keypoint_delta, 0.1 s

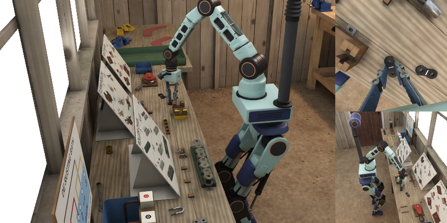R -7 986 2045, 0 100 -1, -85 0 53, 24. Base. Camera 1007, -2 46 89, 100 3 0

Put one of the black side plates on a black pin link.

R500494500492500505508500495 B500500500
